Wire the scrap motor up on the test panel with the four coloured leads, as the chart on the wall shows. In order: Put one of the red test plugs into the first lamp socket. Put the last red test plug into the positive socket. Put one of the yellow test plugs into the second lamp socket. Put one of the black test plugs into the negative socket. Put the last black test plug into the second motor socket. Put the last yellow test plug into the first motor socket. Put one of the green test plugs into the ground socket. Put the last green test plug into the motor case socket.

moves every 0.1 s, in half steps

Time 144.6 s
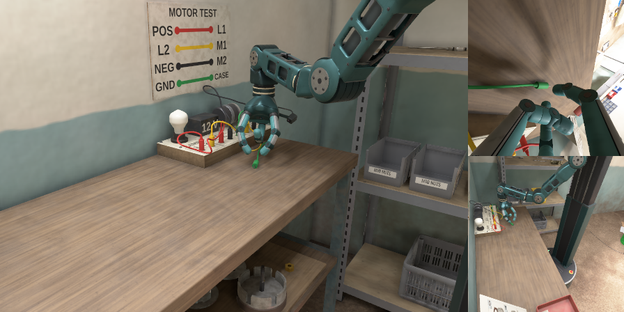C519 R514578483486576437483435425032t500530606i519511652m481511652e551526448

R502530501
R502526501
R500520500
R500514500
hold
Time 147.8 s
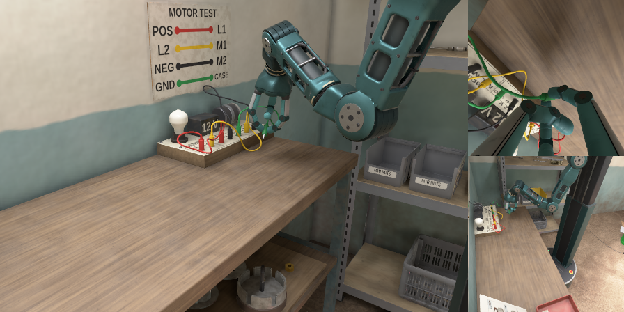C519 R521564493487599509477506403021t500530606i511506650m488507650e560539423

R510482516535496498500
R509482518537494499500
R510484519537494499500
R510484519537494499500
R511484522537494502500
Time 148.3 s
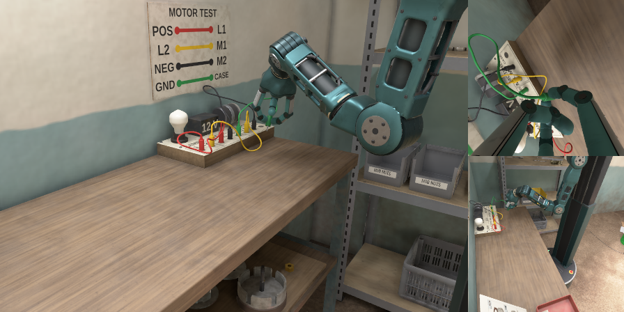C519 R524559500487589544482542411021t500530606i511506650m488507650e568542413

R511484524537492502500
R511486524536490501500
R510486526536486501500
R511486527536486501500
R513486529534484499500
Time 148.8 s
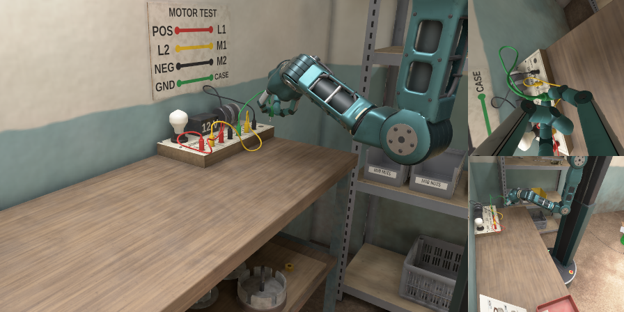C519 R526554507481570569490568428021t500530606i511506650m488507650e575542405

R512488530532482498500
R512488533531480497500
R511490534528478494500
R509490533523476493500
R509488533522476492500
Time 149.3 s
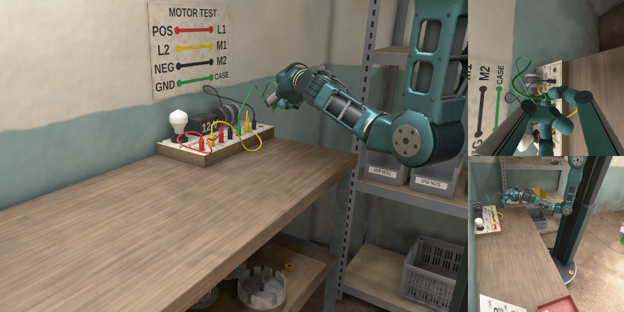C519 R529551516469552580505585447021t500530606i511506650m488507650e577542402

R509490536519474492500
R508492538515472491500
R507494539509470489500
R505498538503468487500
R503504538497466487500
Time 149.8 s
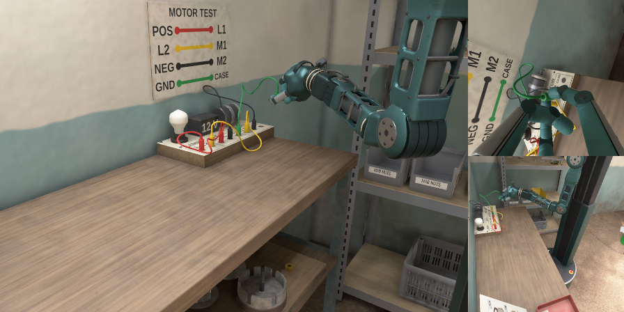C519 R531549526453547575525589461021t500530606i511506650m488507650e574542411

R501508537490466487500
R497512536484468485500
R494518533481474485500
R490522528483482489500
R486524520486488491500
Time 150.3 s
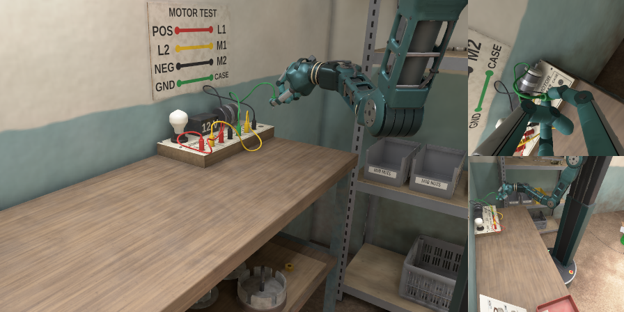C519 R529554535442561554545579459021t500530606i511506650m488507650e574538430

R490516510
hold
hold
hold
R492498507
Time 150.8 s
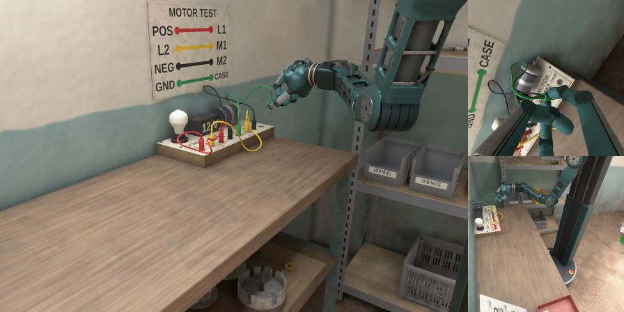C519 R528556536442564551548577458021t500530606i511506650m488507650e574537433

R483500517498500499500
R477506528
R476514532
R479524526
R485534519
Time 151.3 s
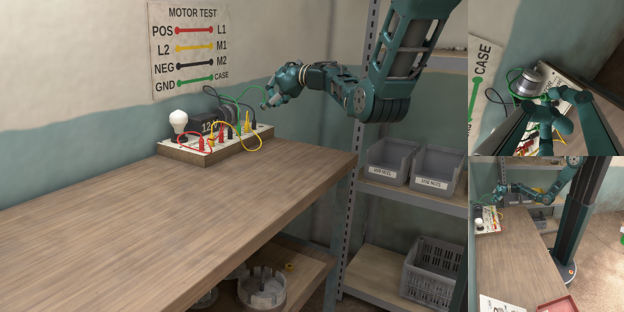C519 R523558542443565550549576457021t500530606i511506650m488507650e571535440

R492540509
R496538505
R499530502
R500520500
R500516500
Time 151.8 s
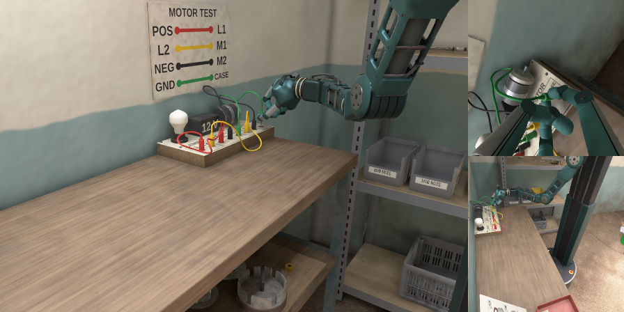C519 R522568544443565550548576457021t500530606i511506650m488507650e571534442

R500514500
R500516500
R500518500
R498522499
R498522499
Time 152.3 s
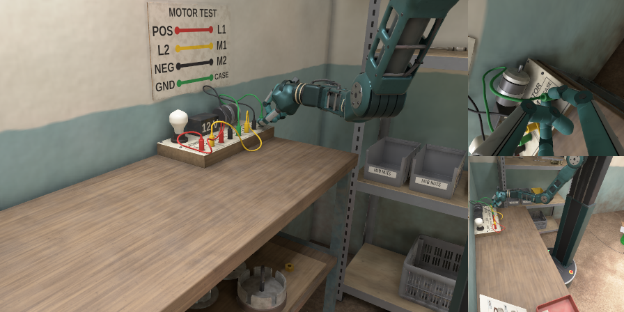C519 R522571544442564551548577458021t500530606i511506649m488507650e571533443

R498522499
R498522499
R498522499
R498526499
hold
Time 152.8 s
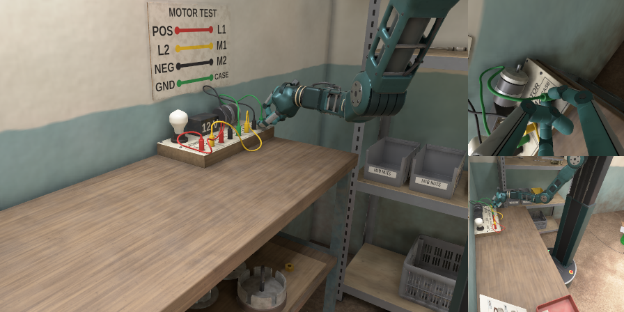C519 R522572544442563551548577458021t500530606i511506649m488507650e571532444

R498522499t500500499
R498514499
R498506499
R500500497
R500496497
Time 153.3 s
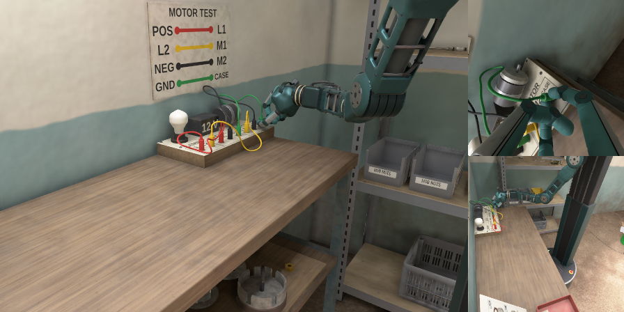C519 R522572544443564551548577458021t500530605i511506649m488507650e571533443

hold
hold
Rt500500501i499499497m502499497
Ri509505498m491505498
R501498498i509505498
Rt500500499i509505498m491505498
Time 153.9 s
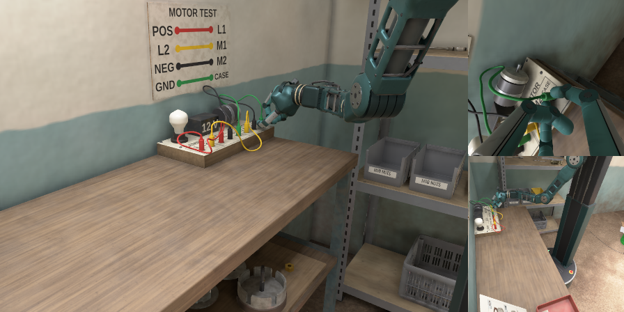C519 R522572544443565550549576457029t500530606i517510647m483510648e571533443

Ri506503502m495503502
Ri501500504m499500504
Ri497498504m503498504
Ri497498503m503498503
Rt500500501
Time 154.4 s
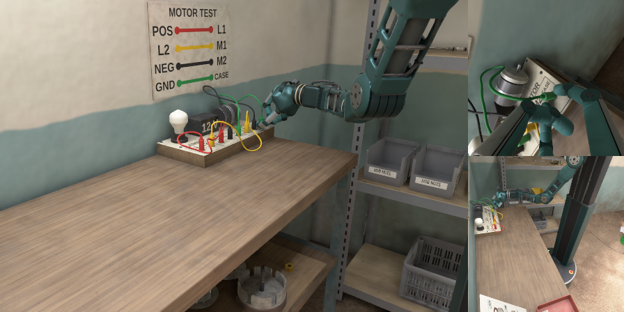C519 R522572544443565550549576457033t500530605i520511651m480511652e571533443

hold
hold
R507488495
R516476487
R525464476500502500500
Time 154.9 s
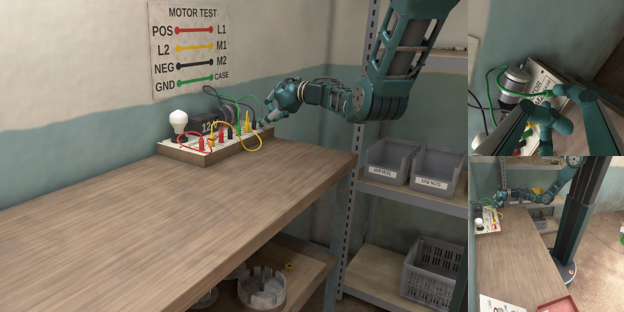C519 R524568542443565550548576457033t500530606i519511652m481511652e572534441

R534452468500504500500
R546440460500510500500
R553434453500514500500
R559436450500516500500
R560440448500516500500
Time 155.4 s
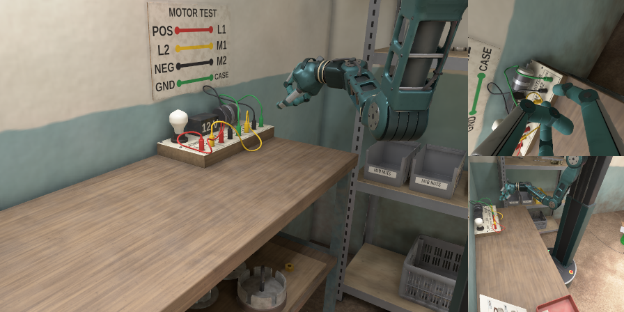C519 R538553530449565557544576452032t500530606i519511652m481511652e575540426

R553450453500516500500
R544462461500514500500
R526478477500510500500
hold
hold
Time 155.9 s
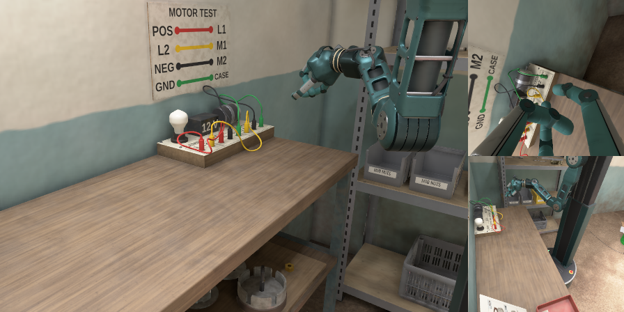C519 R546546523454565561539576448033t500530606i519511652m481511652e576542416

hold
hold
hold
Rt500489522i514508501m487508501
Rt500478533i522512504m479512504
Rt500477530i522513504m478513504
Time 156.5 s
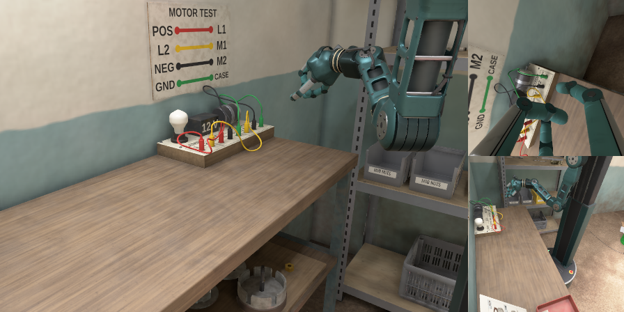C519 R545546524454565561539576448042t500521625i529517654m471516654e576542417

Rt500477518i522513501m478513501
Rt500469518i523513499m477513499
Rt500467516i521512498m478513498
Rt500460515i516509498m483510498
Rt500457508i512507498m487507498
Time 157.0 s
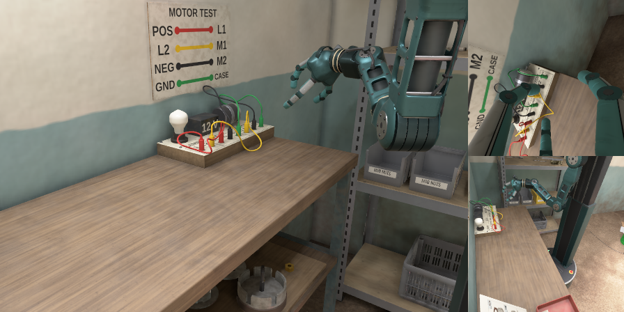C519 R545546524454565561539576448096t500473657i561535655m439536655e576542417

Rt500459502i509505499m490506498
Rt500466495i508505498m492505498
Rt500468492
Rt500478493i503502499
Rt500488496
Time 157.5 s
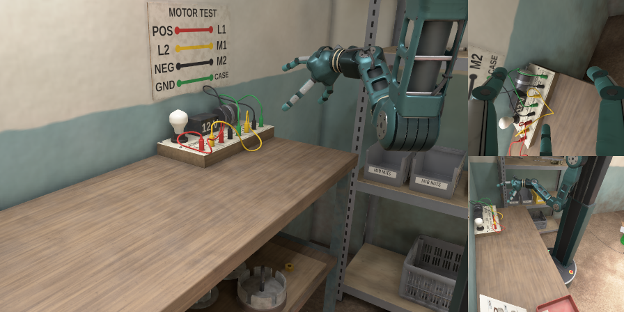C519 R545546524454565561539576448147t500420655i572541653m428542653e576542417

Rt500498499
Rt500502500
hold
hold
hold
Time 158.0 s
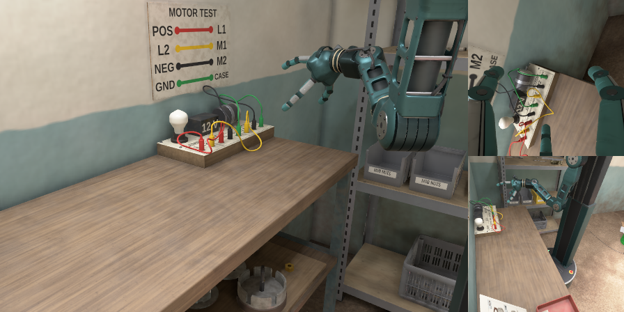C519 R545546524454565561539576448148t500416653i573542652m427542652e576542417

hold
hold
hold
hold
hold
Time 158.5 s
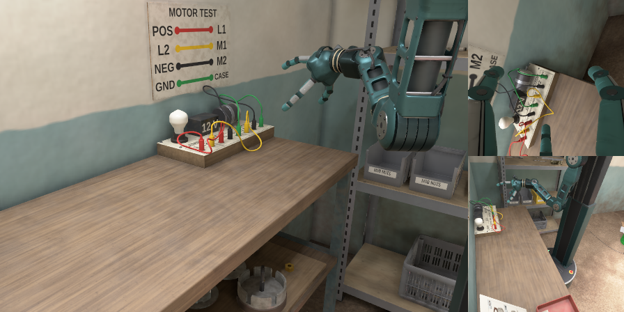C519 R545546524454565561539576448148t500416653i573542652m427542652e576542417

done
